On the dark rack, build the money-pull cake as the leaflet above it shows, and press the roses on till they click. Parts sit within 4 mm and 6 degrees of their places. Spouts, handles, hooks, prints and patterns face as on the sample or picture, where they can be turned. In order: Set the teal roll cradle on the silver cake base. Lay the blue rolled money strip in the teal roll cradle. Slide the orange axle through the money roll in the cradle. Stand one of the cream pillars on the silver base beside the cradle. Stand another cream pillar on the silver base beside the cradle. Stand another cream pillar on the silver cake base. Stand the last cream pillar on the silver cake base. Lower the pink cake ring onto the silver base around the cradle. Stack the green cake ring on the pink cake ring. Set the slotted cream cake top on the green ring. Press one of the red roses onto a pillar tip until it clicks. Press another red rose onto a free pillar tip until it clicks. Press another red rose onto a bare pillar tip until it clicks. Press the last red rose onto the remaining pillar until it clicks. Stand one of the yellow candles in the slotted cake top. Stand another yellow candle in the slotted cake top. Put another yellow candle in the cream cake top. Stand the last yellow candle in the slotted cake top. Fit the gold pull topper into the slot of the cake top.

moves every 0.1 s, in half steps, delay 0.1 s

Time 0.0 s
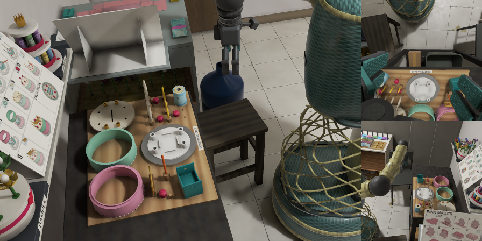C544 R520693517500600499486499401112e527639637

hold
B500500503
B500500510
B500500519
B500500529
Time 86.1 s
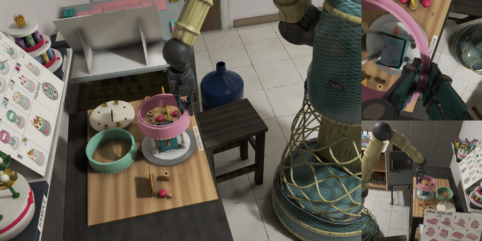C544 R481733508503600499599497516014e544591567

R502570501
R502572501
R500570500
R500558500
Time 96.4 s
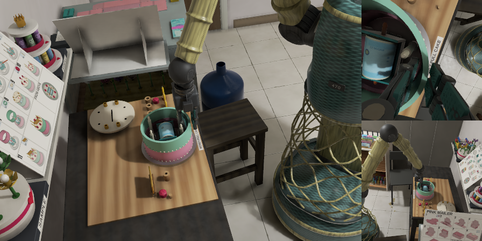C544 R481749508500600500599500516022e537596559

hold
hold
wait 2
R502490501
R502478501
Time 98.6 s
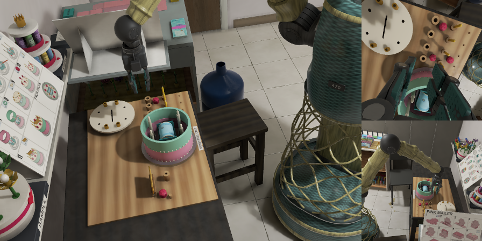C544 R438725540500600500599500516032e525599589

R419500560
R421504558
R423518555
R429536552
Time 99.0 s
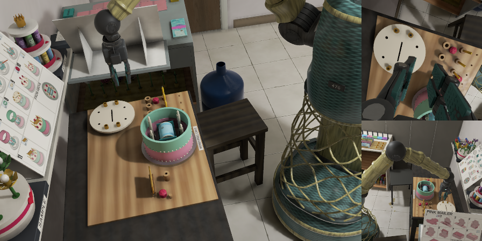C544 R420726554500600500599500516032e515606595

R446562538
R466584524
R485592511
R497590503
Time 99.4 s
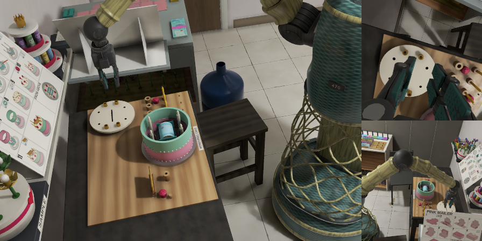C544 R407739563500600500599500516032e503616598

R504568498
R503540497
R503516497
R503504500
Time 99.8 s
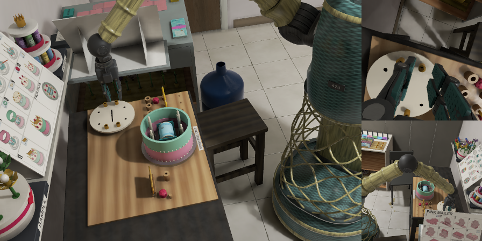C544 R407754563500600500599500516032e497622596

hold
hold
R501514498
R503530500498502499500
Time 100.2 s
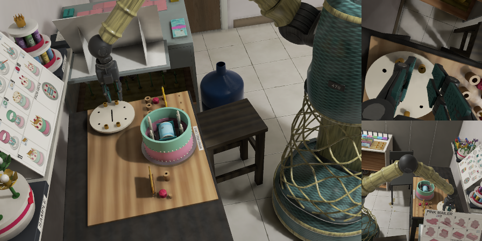C544 R407755563500600500599500516032e496623596

R503534500
R500528500500500500500
R501512498
hold
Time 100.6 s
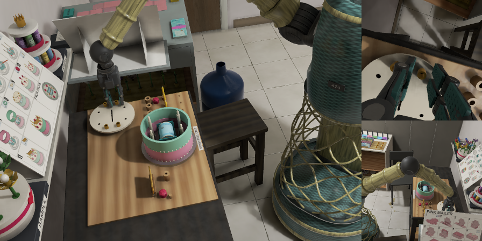C544 R407762563500600499599500515032e494626596

hold
R503500500500500500468
hold
hold
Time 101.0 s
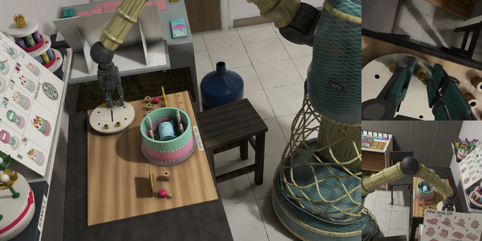C544 R407762563500600500599500515026e493626595

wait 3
R500498500
hold
R500496500
hold
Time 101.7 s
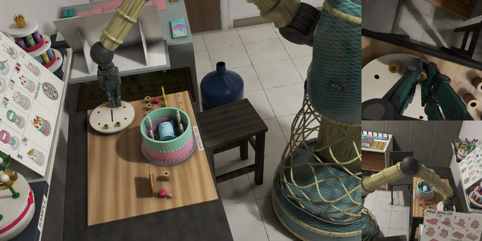C544 R407762563500600500599500515010e493626595

hold
hold
R501494498
R501486498
R503476500
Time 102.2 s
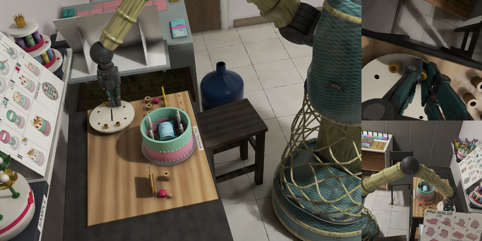C544 R407761563500600500599500515010e493626595

R504464498
R517442486
R532420472
R541410464
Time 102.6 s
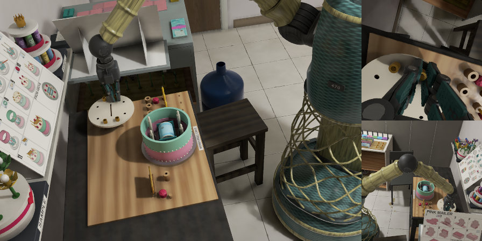C544 R409752561500600499599500515010e497622596

R545412460
R553426454
R559442448
R568462440
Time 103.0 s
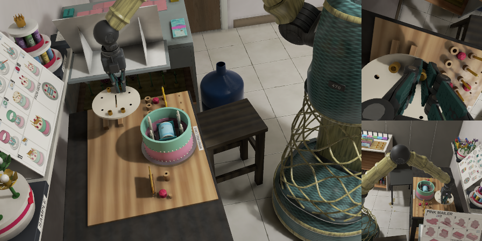C544 R420734552500600500599500516010e510610593

R573478434
R576490431
R575496432
R576498431
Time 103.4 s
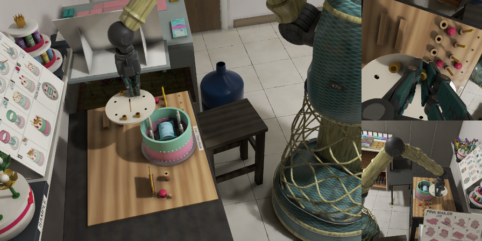C544 R436730538500600500599500516010e520602586

R577498432
R575498435
R568498440
R551500454
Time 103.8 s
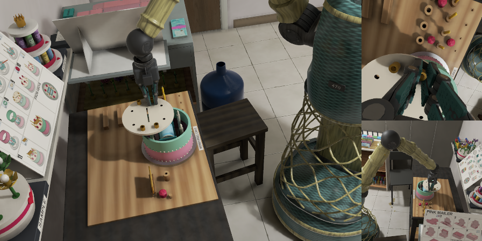C544 R452730523500600500599500516010e529597578

R531500471
R515500486
hold
hold
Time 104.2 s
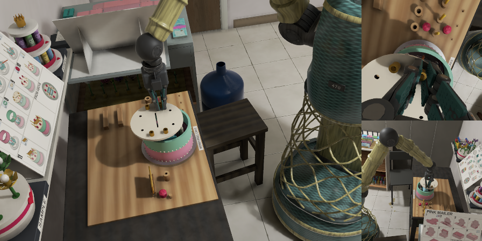C544 R458730517500600500599500516010e532596574

hold
hold
R509502508
R518506516
R527510521
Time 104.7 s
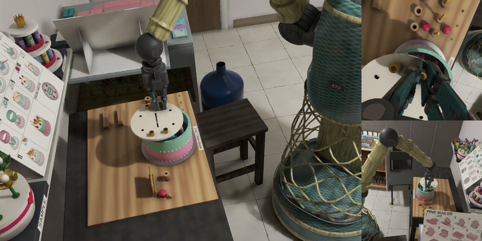C544 R459731518500600500599500516010e533596574

R530512523502500501500
R519514514
R507516504
R500520500
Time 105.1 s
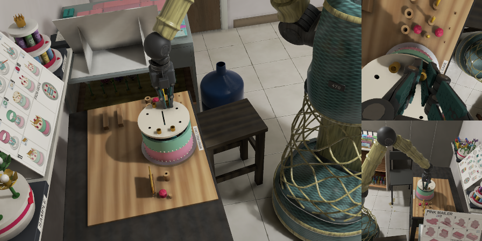C544 R464733522500600500599500516010e535594575

R500520500e492504488
R503516500
R501512498
R500508500
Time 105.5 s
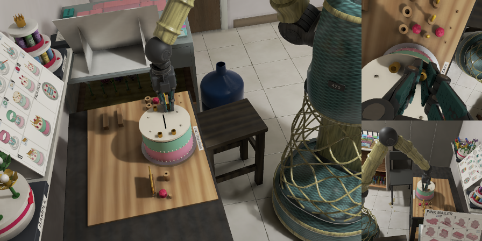C544 R464738522500600500599500516010e533595573

hold
hold
hold
hold
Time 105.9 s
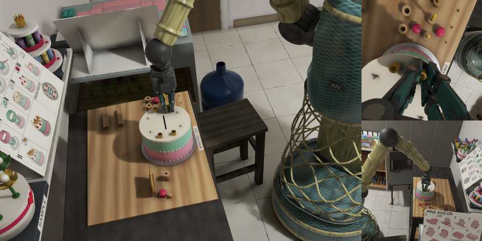C544 R464739522500600500599500516010e532596573

hold
R500500500502500501513
hold
hold
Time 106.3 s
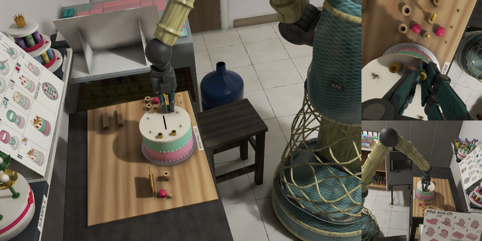C544 R464739522500600500599500516014e532596573

R500498500500500500500
hold
hold
hold
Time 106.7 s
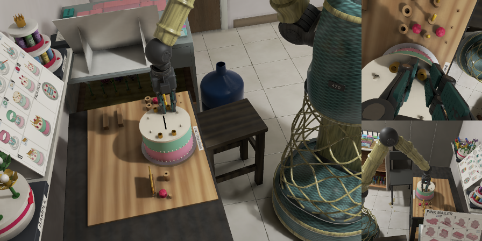C544 R464739522500600500599500516024e533596573

hold
R501494498
R501488498
R502478501
R500466503500502500507
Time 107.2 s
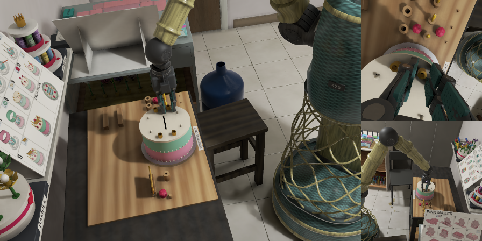C544 R464737522500600500599500516024e533595573

R495438515504514498500
R492412528508526497500
R493402536508532497500
R490404542510534495500
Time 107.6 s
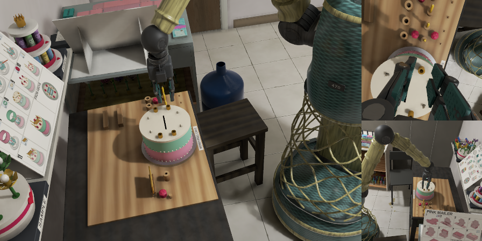C544 R463725526501600503600499506031e541591576

R483418554510536495500
R476438567510536495500
R473462583511536494500
R471486594511536494500e497504485
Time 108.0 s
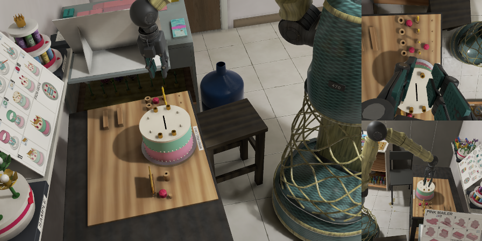C544 R459707537506599508598496479031e550588577

R472514590512536495500e491510450
R476536577511534496500e477516441
R481564558511534496500
R486586546511536496500
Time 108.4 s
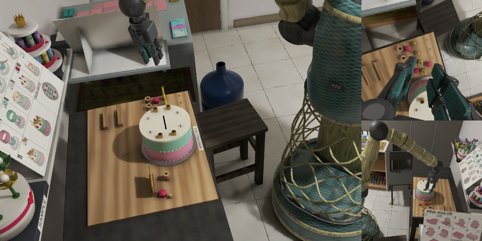C544 R453709556513598513588494454031e547590570

R490600533511534496500
R494604522511532496500
R496604517510534495500
R496604520510534495500
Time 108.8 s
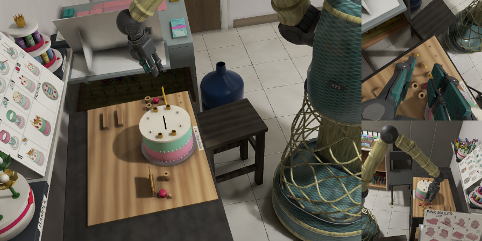C544 R451729564520597516573496432031e533598561

R494604522508532497500
R496594517507528498500
R498570511507522498500e453546472
R499544507506514500500e470532477
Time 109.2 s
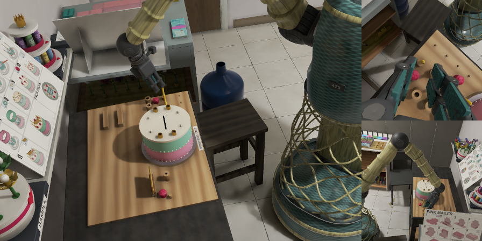C544 R450752568528595516554498416031e517610554

R500518503e487514491
R502502501500502500500e498502499
R502498501
hold
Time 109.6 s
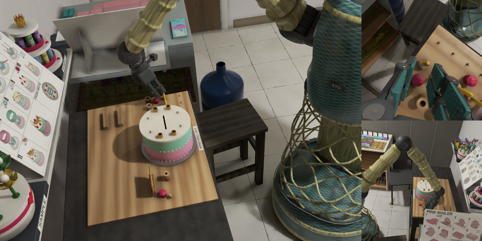C544 R449758569530594517548500413031e513614551

hold
hold
R500514500499500502500
R500530500
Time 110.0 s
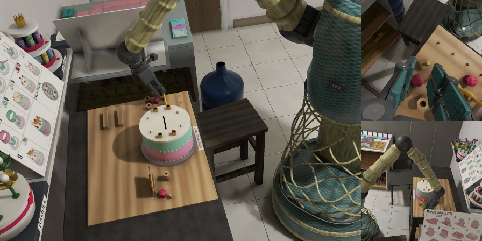C544 R449758569530594517548500413031e513615551

R502536501
R500530500
R501516498
hold
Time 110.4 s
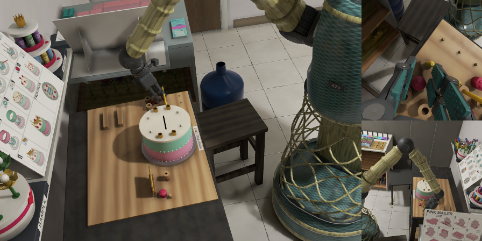C544 R449765570530594516548500412031e509618551

hold
R501498498500500500483
hold
hold
hold
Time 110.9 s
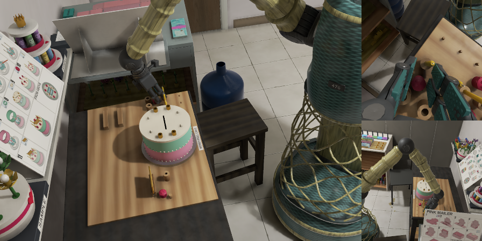C544 R449766569530594516548500412031e509618551

hold
hold
R502500501
hold
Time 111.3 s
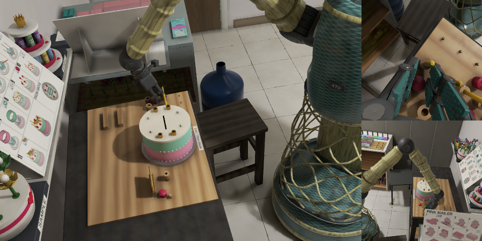C544 R449766570530594516548500412023e509618551

hold
R500496500
R500494500
hold
hold
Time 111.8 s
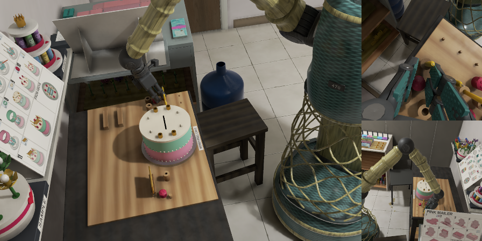C544 R449765570530594516548500412023e509618551

hold
R501492498
R501482498
R503468500
R501456498
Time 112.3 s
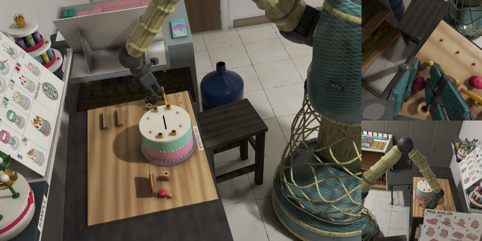C544 R449762570530594516548500412023e510617551

R500436487
R501418474
R502408467
R502408464e551468486
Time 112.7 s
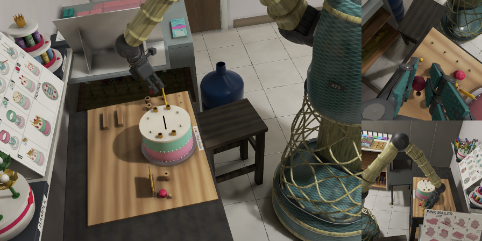C544 R449747566529594516549500413023e518610551

R501414459e550474482
R500422448
R501436432
R501452419
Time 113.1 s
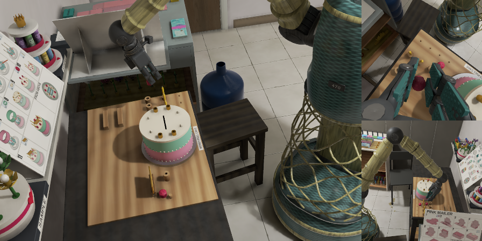C544 R449729556529594516549500413023e529604548

R501474411
R499492404
R500506402
R500514405
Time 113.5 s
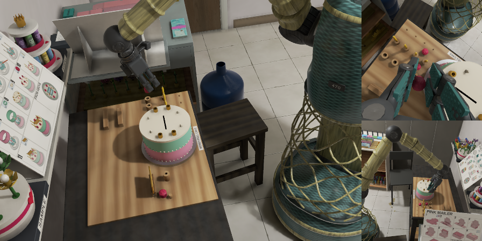C544 R449724536530594517549500413023e534605540

R501522411e497526452
R501528419e495528454
R501524440
R502516464
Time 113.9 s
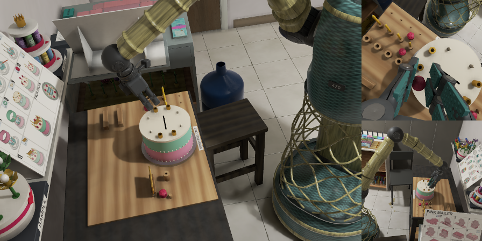C544 R449729517530594517548500413023e533611529

R500506487
R500502497
hold
hold
hold
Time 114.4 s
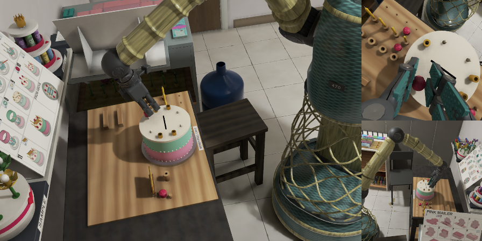C544 R449731514530594516548500412023e532613527

hold
R502504501
R502508501
R502510501
R500510500
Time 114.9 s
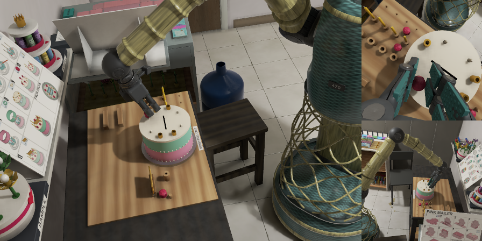C544 R449732514530594516548500412023e532613527

R500510500
R500510500
R500512500
R500512500
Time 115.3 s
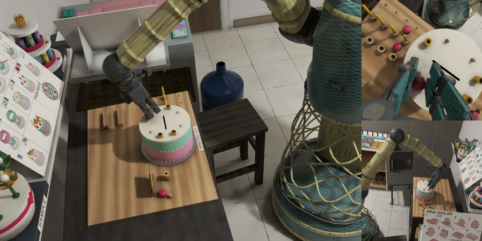C544 R449734514530594516548500412023e531614527

R501510498
R503512500
R502518501
R502522501
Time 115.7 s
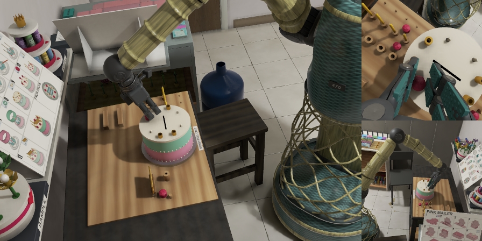C544 R449735514529594516548500412023e531614526

R502526501
R503532500
R503536500
R502540501
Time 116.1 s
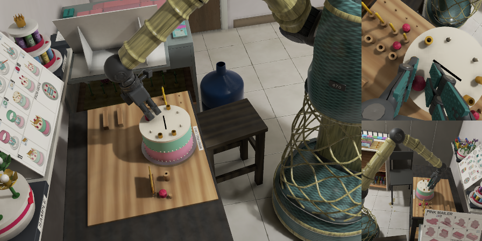C544 R449735514528595516548500412023e530614527

R496504499500500500500
R497504500500500497500
hold
hold
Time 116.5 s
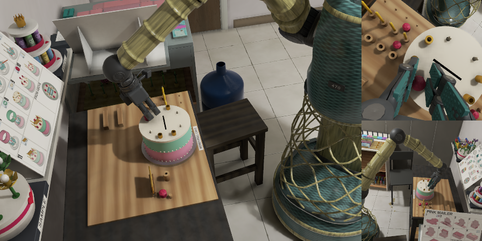C544 R449735514529594515548499413023e530614527

R503504500503500500500
hold
R502504501501500498510
R503502503
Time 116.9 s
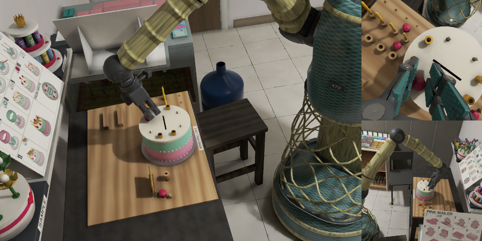C544 R449735514529594516548500413023e531614527

R503500503
R501496498501500498500
R501496498
hold
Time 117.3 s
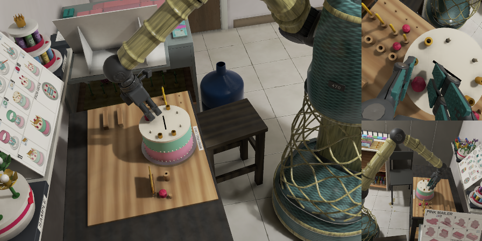C544 R449735514530594516548500413033e530614527

hold
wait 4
R503494500
R503486500
R500474500
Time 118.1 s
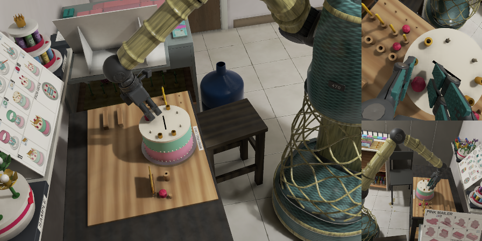C544 R449735514530594516548500413033e531614527

R502466507500502500500
R507476543501516493500
R515494584502530486500
R513512604502540483500e469494542
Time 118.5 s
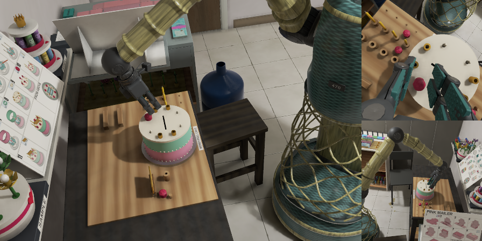C544 R450729518532593515544499410033e532611530

R516526598503546481500
R514554570504548480500
R509584542504546480500
R501600520504542483500
